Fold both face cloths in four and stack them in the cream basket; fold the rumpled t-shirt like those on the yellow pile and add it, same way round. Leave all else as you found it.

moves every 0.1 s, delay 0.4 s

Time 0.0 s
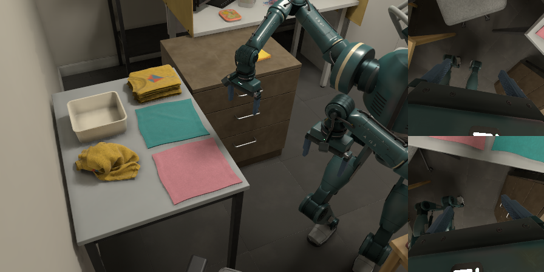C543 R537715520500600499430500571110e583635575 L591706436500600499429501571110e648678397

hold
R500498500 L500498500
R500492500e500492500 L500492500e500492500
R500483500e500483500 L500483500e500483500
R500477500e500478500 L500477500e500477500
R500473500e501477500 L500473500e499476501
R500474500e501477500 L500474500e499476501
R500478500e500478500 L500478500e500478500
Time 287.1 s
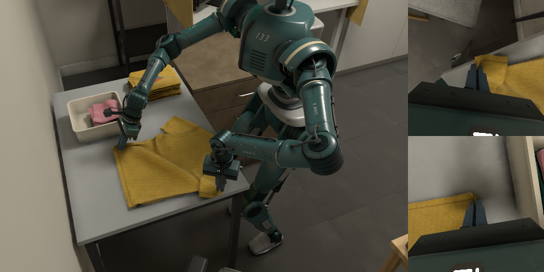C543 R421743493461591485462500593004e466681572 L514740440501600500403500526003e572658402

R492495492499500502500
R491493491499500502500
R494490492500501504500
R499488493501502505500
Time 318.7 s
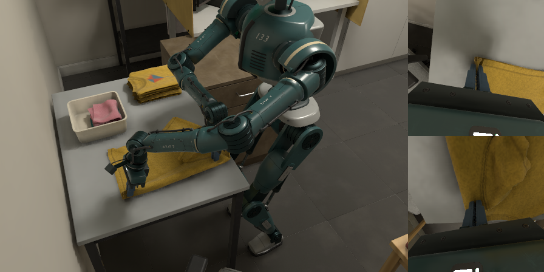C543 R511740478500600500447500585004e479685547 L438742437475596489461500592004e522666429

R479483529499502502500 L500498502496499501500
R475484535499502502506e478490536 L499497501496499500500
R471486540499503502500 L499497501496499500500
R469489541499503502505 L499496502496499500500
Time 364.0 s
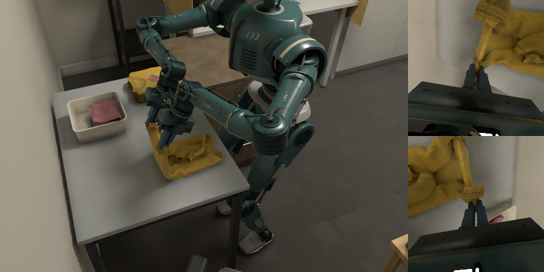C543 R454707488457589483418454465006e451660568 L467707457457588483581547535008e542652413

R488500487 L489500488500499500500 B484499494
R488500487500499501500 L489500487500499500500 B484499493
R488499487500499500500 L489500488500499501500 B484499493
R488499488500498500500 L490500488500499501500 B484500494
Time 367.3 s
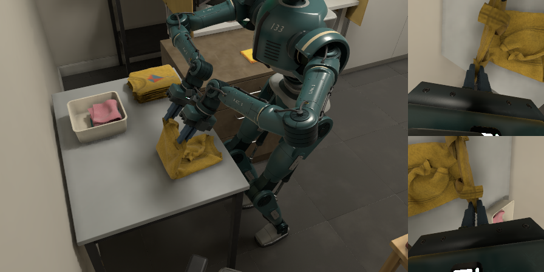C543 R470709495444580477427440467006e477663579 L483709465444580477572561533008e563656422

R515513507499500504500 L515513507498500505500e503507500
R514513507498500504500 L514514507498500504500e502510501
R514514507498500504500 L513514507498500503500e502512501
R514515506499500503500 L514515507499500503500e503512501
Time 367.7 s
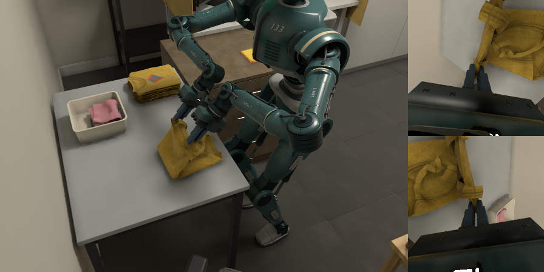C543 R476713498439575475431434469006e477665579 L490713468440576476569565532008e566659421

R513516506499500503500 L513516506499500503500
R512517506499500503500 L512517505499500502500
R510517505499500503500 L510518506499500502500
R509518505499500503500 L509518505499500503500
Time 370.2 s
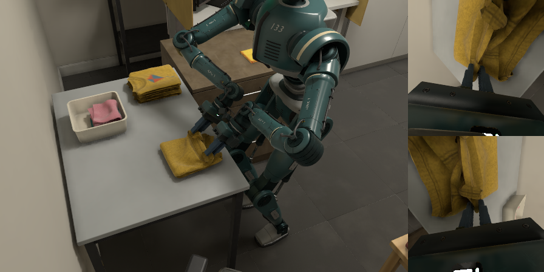C543 R491734505433569473437428471021e482679577 L504734474433569473563572529021e568674424

R500500500504500491500 L500500500504500491500
R499501500504500489505 L500500500505500489505
R499501500505500488500 L499501500505500488500e493487499
R500501500505500488505 L499501500505500487505
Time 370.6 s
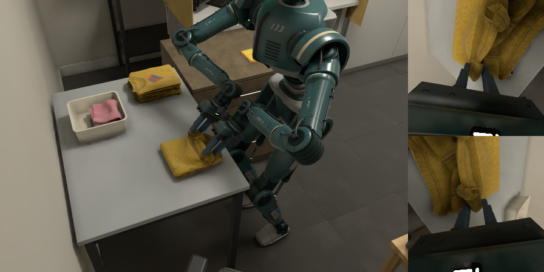C543 R491734505437573474433432469031e482678578 L504734474437573474566568530032e568672423

R500501500505500488500 L500501500505500487500
R500501500505500488500 L500501500505500488500
R500501500504500490500 L500501500504500491500
R500501500503500493500 L500501500503500494500
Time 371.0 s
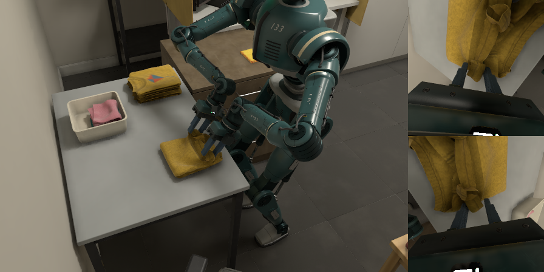C543 R491734505452585480422448465042e480676580 L504734474452585480578552535042e566667423

L500500500501500497500
L499500500500500499500
L500500500
hold
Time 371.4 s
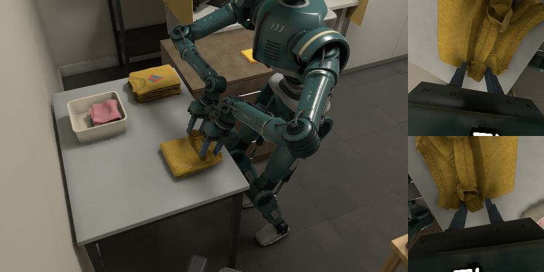C543 R491734505464592485416461462042e480675581 L504735474464592485584539538042e564664423

R500500500500500499500 L500500500500500499500
R500501499501500497500 L500501500501500497500
R500502499503501494500 L500501500503500494500
R501502499504501491500 L500502500504500491500
R501502499505500489500 L500502500505500488500
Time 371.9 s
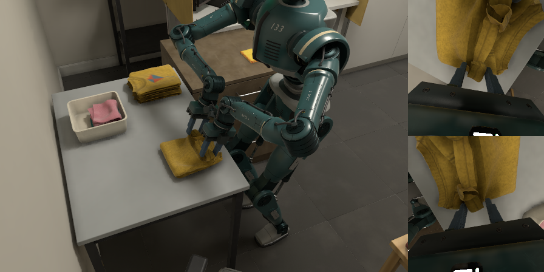C543 R491734505465593486416463462042e480675581 L504735474465593486585537538042e563664423

R500501499505500487500 L501501500505500487500
R500501500505500487500 L501500500505500488500
R503500501504500490500 L503500501504500490500
R506500502503500494500 L505501503503500493500
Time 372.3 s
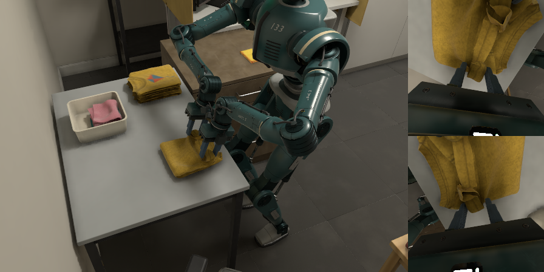C543 R491735504473596489412471461042e480675581 L504735474473596489587529539042e562663423

R509500504502500496500 L509500504502500495500
R512500506502500496500 L513500505502500496500
R515500507502500496500 L516500506502500496500
R516500507502500496500 L516501506502500496500e503498498
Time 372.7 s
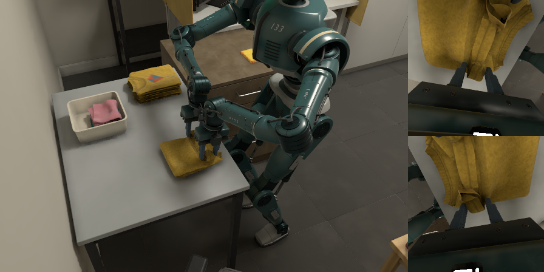C543 R492736504491599496409490460042e480676580 L504736475490599496591510540042e559662424

R515501506501500497500e500501501 L515501506501500497500
R513501506501500498500e500500501 L513501506
R513502506e501503501 L513502506500500499500
R514504506e501504501 L513503505
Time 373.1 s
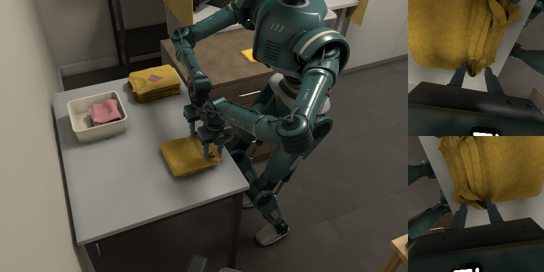C543 R498735507498600499409497459042e481678580 L510736477498600499591502541042e560662424

R513504505 L513503505
R512502505 L513502505
R513499505 L514500506
R513495506 L514496506
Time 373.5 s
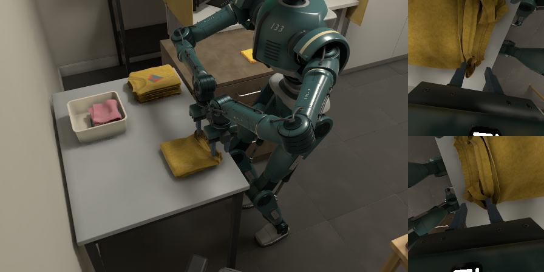C543 R504736509500600500409500459042e481678581 L516737479500600500591500541042e562662423

R511489505 L511489504
R507484503 L507484502
R500479500 L500479500
R495477497 L494477498
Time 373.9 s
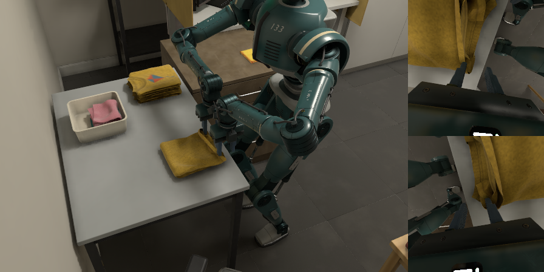C543 R508737511500600500409500459042e481679581 L521737481500600500591500541042e563663423

R492480496 L490479496
R491485496 L491485496
R494492497 L495492498
R498497499
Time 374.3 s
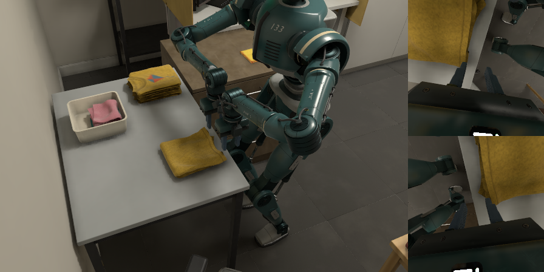C543 R511729512500600500409500459042e480676581 L524729482500600500591500541042e565659421

hold
hold
R492500497500501500504 L492500497500501500504
R483500493500501500507 L483499493500501500507
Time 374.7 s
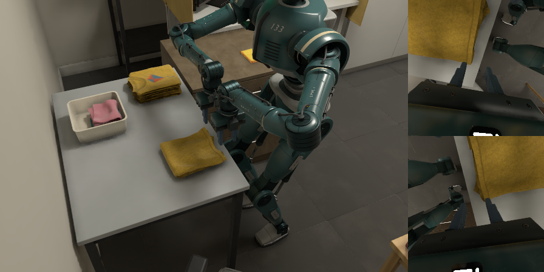C543 R508723511500600500409500459042e479674580 L521724481500600500591500541042e564657421

R475499488 L474499489
R470499486500501500504 L469499487500500500504e489496504
R468500485 L467499486e487494505
R468500485499501500503 L467500486500501501503
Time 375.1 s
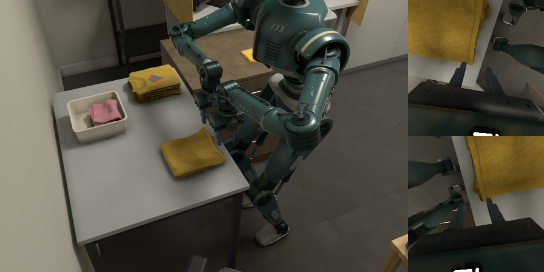C543 R506723510500600500408500460049e479673580 L519724480500600500592500540048e564657422

R469500485 L468500486
R469500486 L468500486
R469504486500500501500 L469504487
R470508486 L470508487
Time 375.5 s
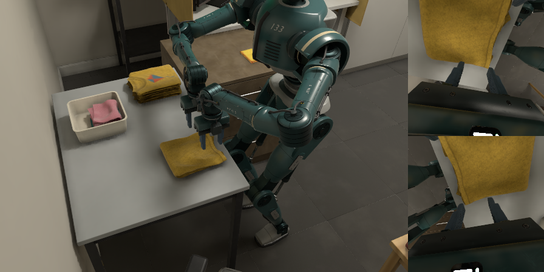C543 R491723504501600500408501461056e479671578 L504723474500600500592499539056e558656424

R470513487 L470513487
R472515488 L471516488
R478515490 L477515491
R485511493 L484510494
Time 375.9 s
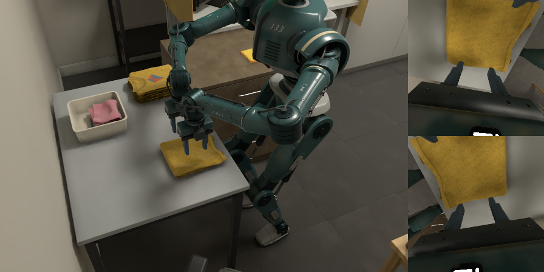C543 R478725498500600500408500461056e480670573 L490725468500600500592500539056e552657428

R493505497 L493505497
R497501499
L500500499
hold
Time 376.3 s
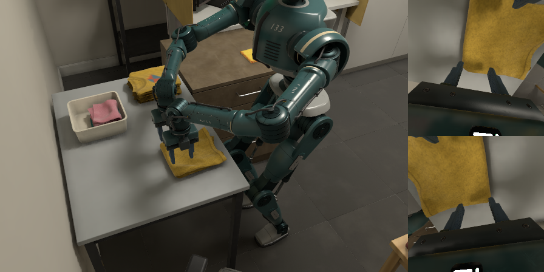C543 R469730494501600500408501461056e482670568 L481731465501600500592499539056e547660432

R501501500 L500501500
R500504500 L500504500
R500507499 L500507500
R500511498e502501498 L500512499
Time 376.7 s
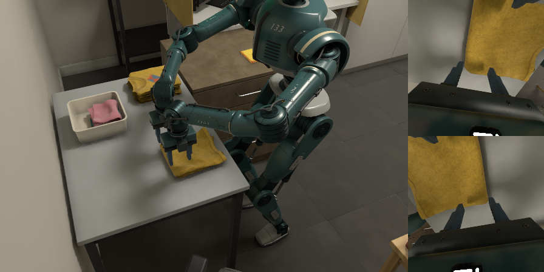C543 R467731493500600500408500461056e483671567 L480731464500600500592500539056e546661433

R500514499 L501515499e500503501
R500515499 L501516499
R500515499 L500514499
R500513499 L500513499
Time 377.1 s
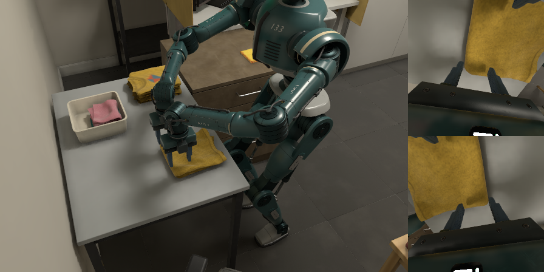C543 R468734493500600500408500461056e484671566 L480734464500600500592500539056e546662433

R500508499 L500509499
R500504499
L500501500
hold
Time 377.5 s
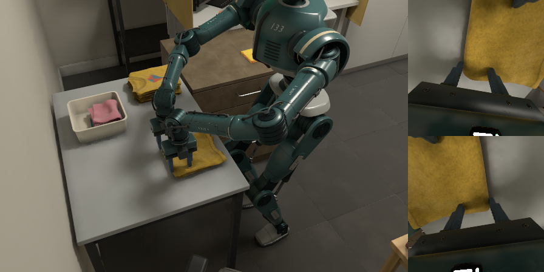C543 R467740492500600500408500461056e485674565 L480741463500600500592500539056e545664434

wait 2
R500501501 L500501500
R500503501 L500502500
R500504500 L500504500
R500504499 L500505500
R500505500 L500505500
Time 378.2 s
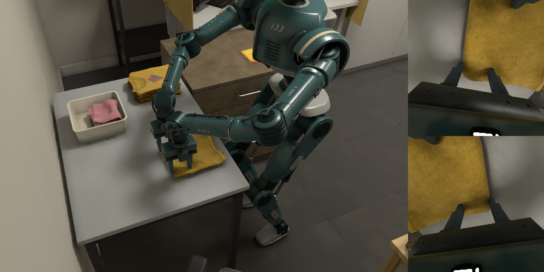C543 R467741492500600500408500461056e486674564 L480742463500600500592500539056e545665434

R500505500 L500504500
R500504500500500500492 L500504500500501500492
R500504500
L500503500500500500500
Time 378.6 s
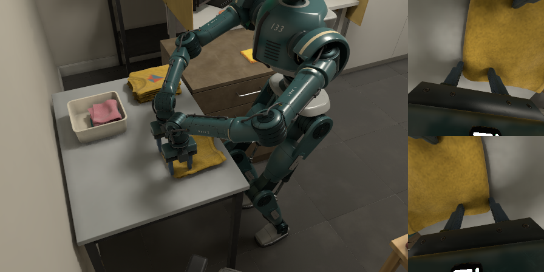C543 R467742492500600500408500461056e486675564 L480743463500600500592500539056e545666434

L500503500
R499503501500500500493 L500504500500500500493
R499504500
R499504500
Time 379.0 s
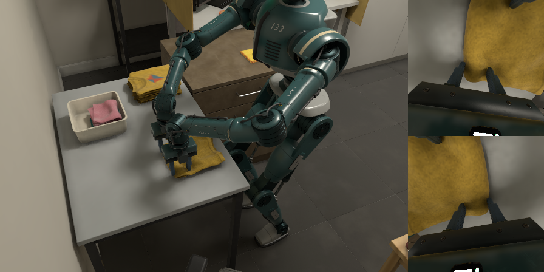C543 R468743492500600500408500461049e487675564 L480744463500600500592500538048e545666435

L500504499
R499504500500500501492 L500504499500500500493
L500504499
L499505499
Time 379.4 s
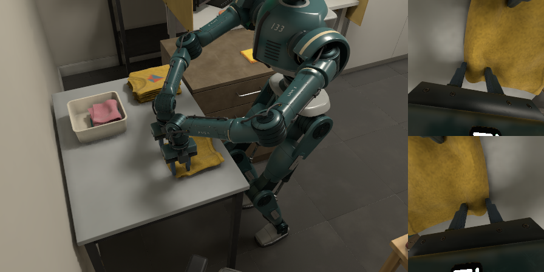C543 R468744492501600500408501461042e487676564 L480744464500600500592500538042e545666435

hold
R499504500500501500493 L499504499500499501492
hold
L500505499499500500500
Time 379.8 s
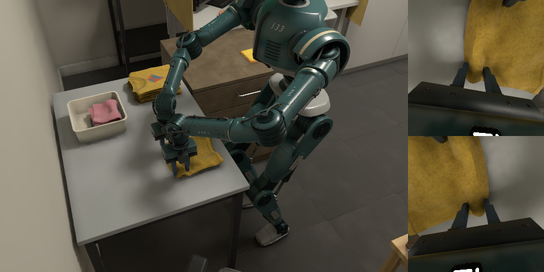C543 R468744492500600500408500461035e487676564 L480744464500600500592500538036e545666435

hold
R498505500500500501492 L500504499500500500492
hold
R499504501
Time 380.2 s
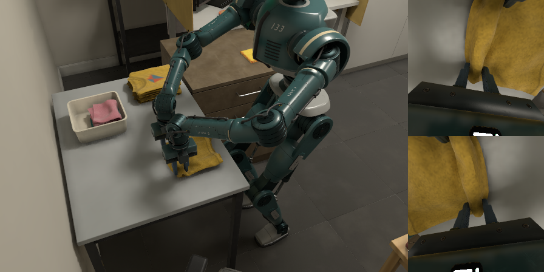C543 R468744492500600500408500461029e487676564 L480744464500600500592500539029e545666435

L500505499
R498504501500500500492 L500505499500500500490
L500505499500500500490
R498505500 L500505499
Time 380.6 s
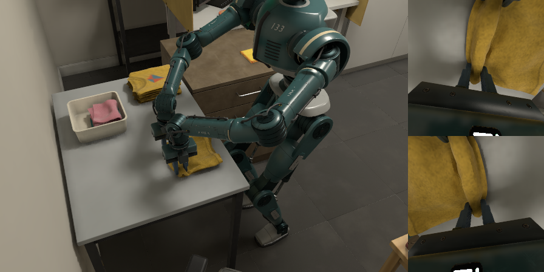C543 R468744492500600500408500461022e487676564 L480744464500600500592500539022e545666435

hold
R499504501500500500492 L500505499500500500492
hold
R498505500
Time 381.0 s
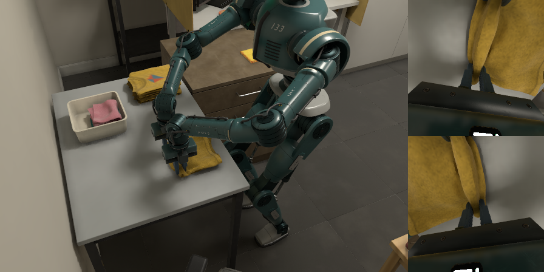C543 R468744492500600499408500461016e487676564 L480744464500600500592500539016e545666435

hold
R499504501501501501495 L501505499500500500494
R499505501
L501505499500500499495
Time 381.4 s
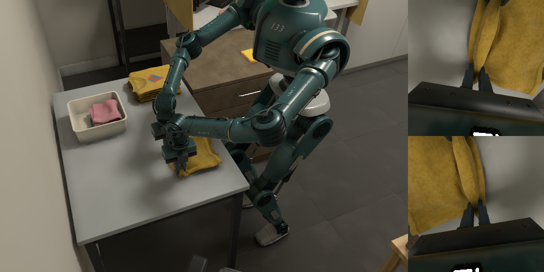C543 R468744492500600499408500461011e486676564 L480744464500600500592500538011e545666435

R499504501500500500500 L501505499499500499495
L501505500499500500495
L501505500500500500500
R499505501
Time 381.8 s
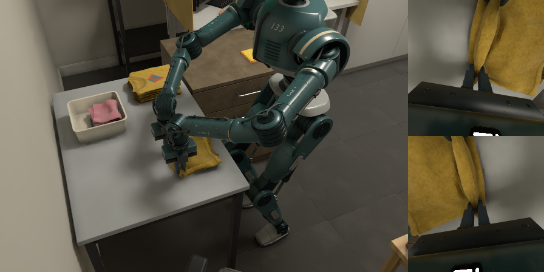C543 R468744492500600500408500461010e487676564 L480744463499600500592500538010e545666435

hold
hold
hold
R499501501 L502501499
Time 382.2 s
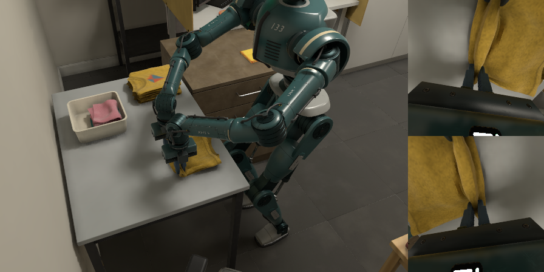C543 R468744492500600499408500461010e486676564 L480744464499600500592501538010e545666435

R500497501500500501500 L502497500499500500500
R501492502500500502500 L502492500499499501500
R502487502500500503500 L503486500499499502500
R503485501499500504500 L503483500499500504500
R504485502499500504500 L503483501498500505500
R504484502498500505500 L504484502498500505500
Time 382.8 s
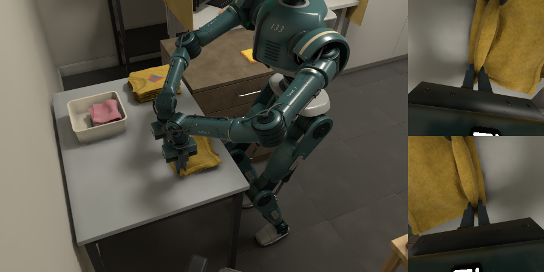C543 R468742493499600499408499461009e485675566 L480743464499600499592501539010e546665434

R503484502498500506500 L504485501498500505500
R503488501498500505500 L503488501498500504500
R502492501499500503500 L502492501498500503500
R501496501 L501496501499500502500
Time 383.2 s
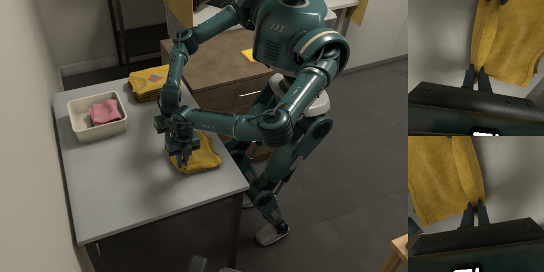C543 R470735493492600497408492461009e483673569 L482735464492600497592508539010e549662430

hold
hold
R502495500499500502500 L501495500499500502500
R504490501498500504500 L503489501498500504500
